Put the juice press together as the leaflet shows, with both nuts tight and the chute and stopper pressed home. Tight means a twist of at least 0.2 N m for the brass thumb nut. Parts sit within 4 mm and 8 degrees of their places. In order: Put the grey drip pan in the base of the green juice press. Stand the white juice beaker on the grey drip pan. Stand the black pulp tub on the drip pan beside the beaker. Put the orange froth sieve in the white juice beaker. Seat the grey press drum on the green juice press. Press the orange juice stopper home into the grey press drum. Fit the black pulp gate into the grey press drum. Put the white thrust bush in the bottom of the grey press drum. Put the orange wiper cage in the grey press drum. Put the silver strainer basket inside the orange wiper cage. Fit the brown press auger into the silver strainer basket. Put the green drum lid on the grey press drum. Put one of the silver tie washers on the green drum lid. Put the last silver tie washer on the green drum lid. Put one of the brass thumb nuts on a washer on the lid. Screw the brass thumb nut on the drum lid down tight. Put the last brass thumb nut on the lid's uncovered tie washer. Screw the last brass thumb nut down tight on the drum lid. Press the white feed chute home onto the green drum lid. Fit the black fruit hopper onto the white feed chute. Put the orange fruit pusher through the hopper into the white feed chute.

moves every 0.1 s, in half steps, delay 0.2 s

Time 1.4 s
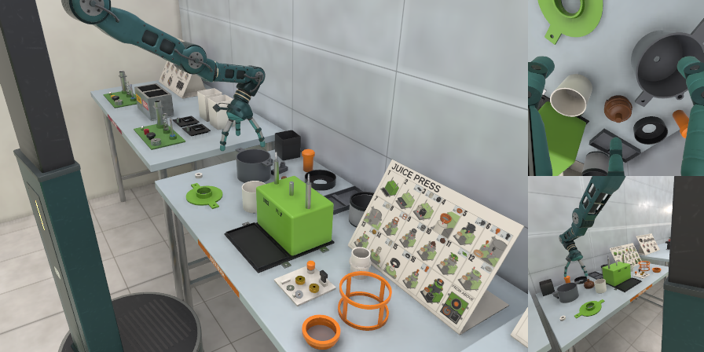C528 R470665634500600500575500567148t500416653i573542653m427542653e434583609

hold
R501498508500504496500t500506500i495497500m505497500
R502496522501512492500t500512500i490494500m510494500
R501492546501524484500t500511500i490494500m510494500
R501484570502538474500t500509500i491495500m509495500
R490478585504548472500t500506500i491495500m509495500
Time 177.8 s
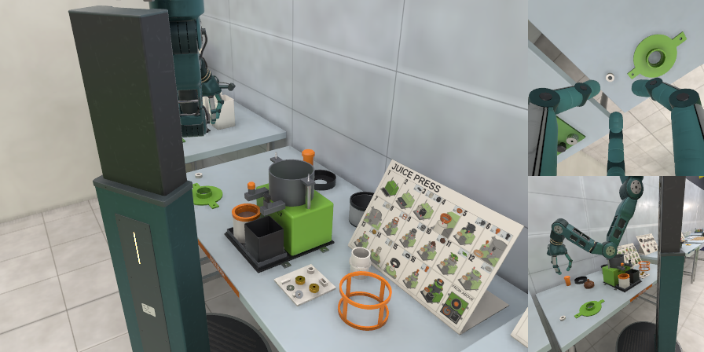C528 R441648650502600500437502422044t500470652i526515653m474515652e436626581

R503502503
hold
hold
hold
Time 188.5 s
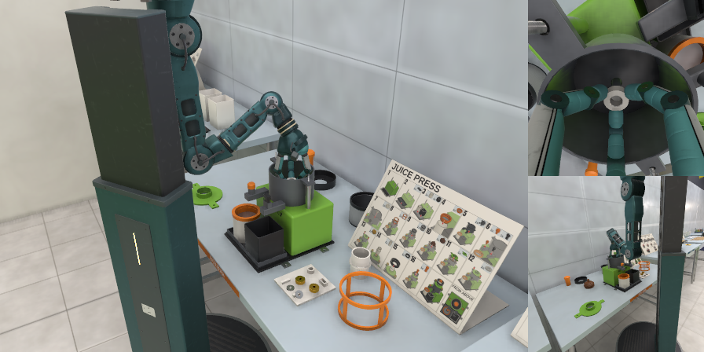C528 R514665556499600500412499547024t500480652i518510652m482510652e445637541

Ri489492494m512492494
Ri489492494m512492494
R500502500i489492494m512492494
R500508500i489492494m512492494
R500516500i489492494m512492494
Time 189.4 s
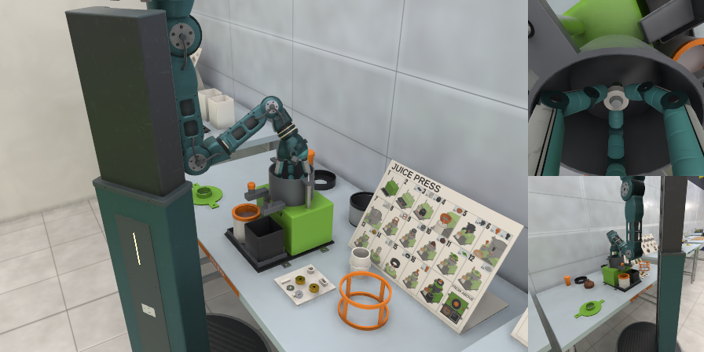C528 R514670556499600500412499547024t500480652i518510652m482510652e443637540

R500512500i489492494m512492494
R500510500i490492494m512492494
Ri490492494m512492494
Ri490492494m512491494
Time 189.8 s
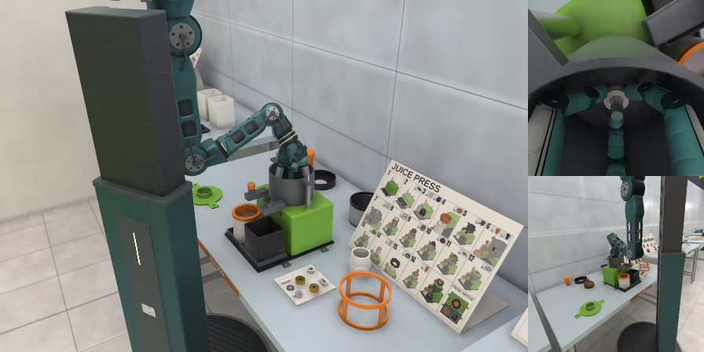C528 R514673556499600500412499547024t500480652i518510652m482510652e441637540

Ri489492494m512492494
Ri490491495m512491494
Ri490491495m512491494
Ri490491495m512491494
Rt500507497i492493496m509494496
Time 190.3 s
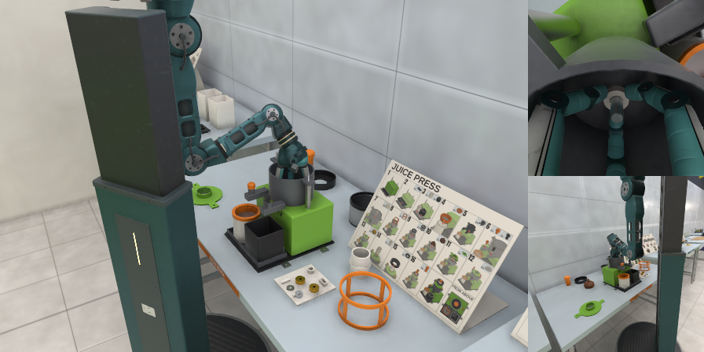C528 R514673555500600500412500547025t500480652i518510652m482511652e441637540

Rt500502499i497498499m503498499
Rt500499500i501500500m499500500
Rt500499500i501501500m499501500
Rt500498500i502501500m498501500
Rt500498500i502501500m498501500
Rt500498500
Rt500498500i502501500
R500502500t500498500m498501500
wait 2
Rt500498501m498501501
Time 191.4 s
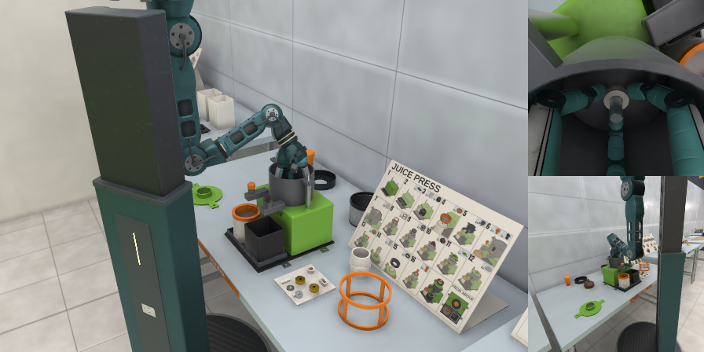C528 R514674556500600500412500547031t500477651i520512651m479512651e441637540

Ri502501501
R502500501
R502488501t500497501
R500472500
R500448500i499500500m501499500
R500430500
R501422498t500501500
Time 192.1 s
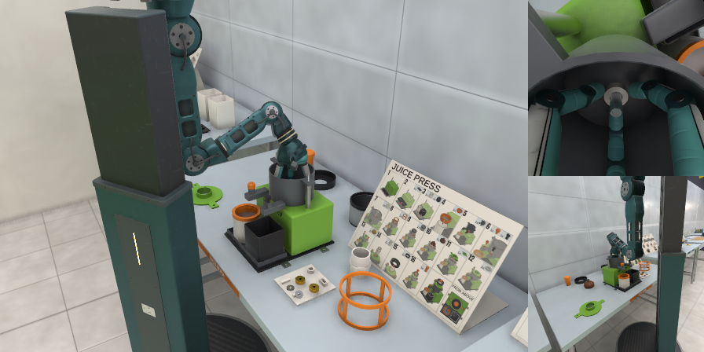C528 R514669556499600500412500547034t500475652i522513652m478513652e443637541

R500424500499500502500t500501500
R500442500t500500501i501500500m499500500
R502464501t500499500
R500482500
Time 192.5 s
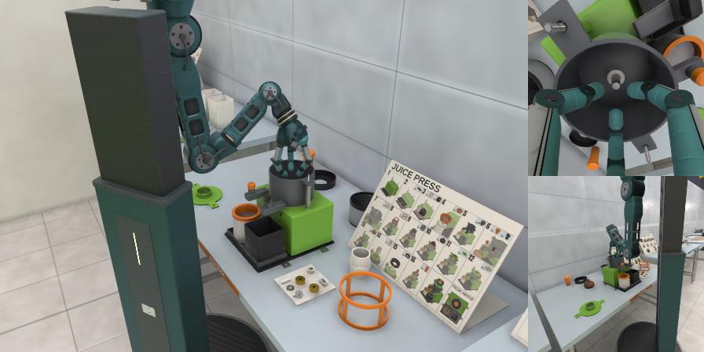C528 R514653556500600500412500547032t500476652i521512652m479512652e452636544

R500494500
hold
hold
R511492494t500496500i503502500m497502500
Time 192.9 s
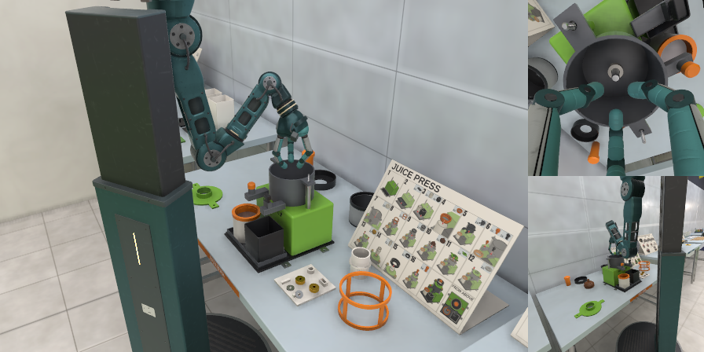C528 R514650556499600500412500547034t500475652i522513652m478513652e454636545

R528484487500502500500t500491500i508505500m492505500
R552478473500506500500t500486500i513507500m487507500
R569478464500506500500t500483500i515509500m485509500
R562484465500506500500t500482500i516509500m484509500
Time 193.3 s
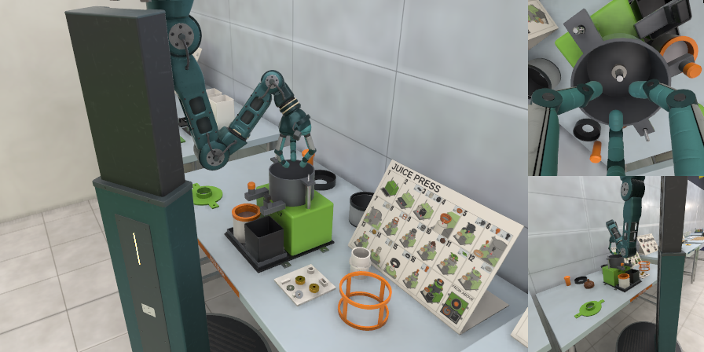C528 R518647553499600500412499548045t500469652i526515652m474515652e460635546

R543490474t500482500i516510500m484509500
R522496486t500482500i517510500m483510500
Rt500482500i517510500m483510500
Rt500483500i517510500m483510500
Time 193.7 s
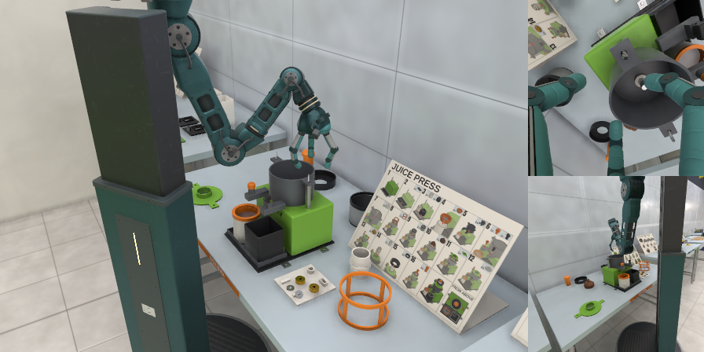C528 R530644547499600500414499551088t500447652i545526652m455526652e469632546

Rt500483500i516509500m484509500
Ri511507500m489507500
Rt500491500
hold
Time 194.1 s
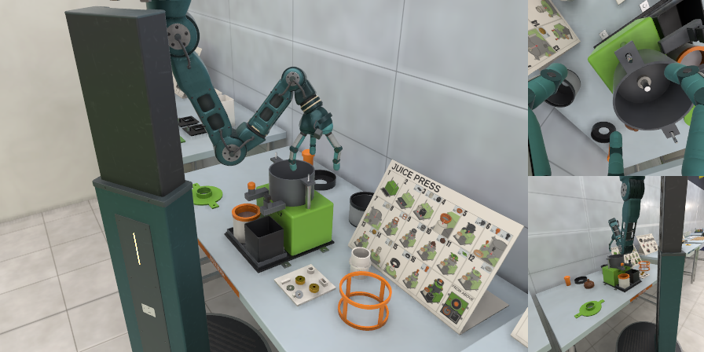C528 R530644547499600500414499551134t500425653i565538653m435538653e469632546

Rt500499500 B498500496
B492500482
B484501463
R499498493 B478501448
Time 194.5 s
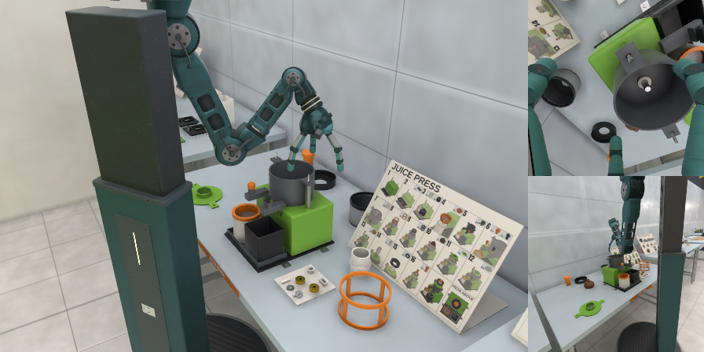C528 R530644546499600500414499552144t500419653i569540653m431540652e469632544

R498498490500502500500 B478501446
B483501455
B492501474
hold
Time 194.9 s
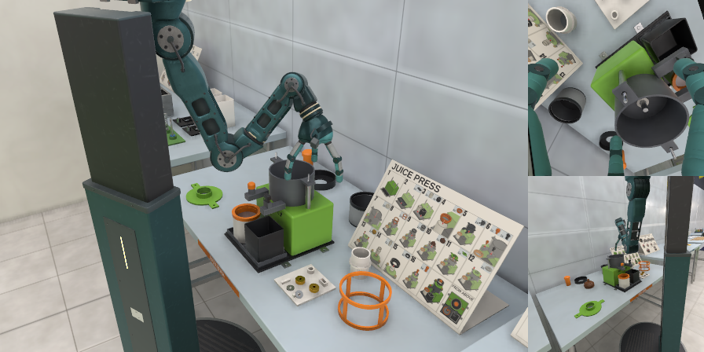C528 R528644526499600500422499562143t500420653i569540653m431540653e467632532

R505502512
hold
hold
hold
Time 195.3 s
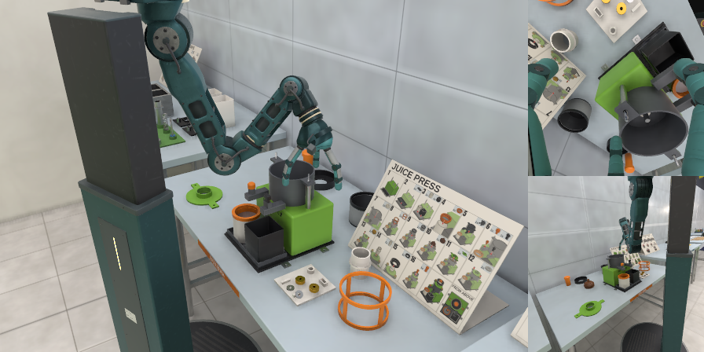C528 R528645523499600499424500565143t500420653i569540653m431540653e467632531

hold
hold
hold
R511500491 B500500500
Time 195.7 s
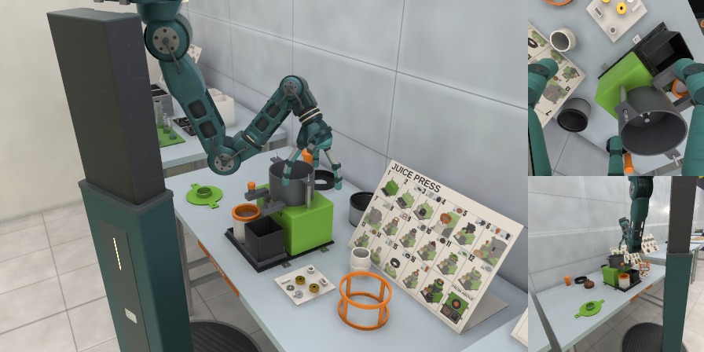C528 R527644523499600500423500564143t500420653i569540653m431540653e467632531

R522502475500502500500
R538512455500504500500
R550528442500506500500
R554548434501506498500
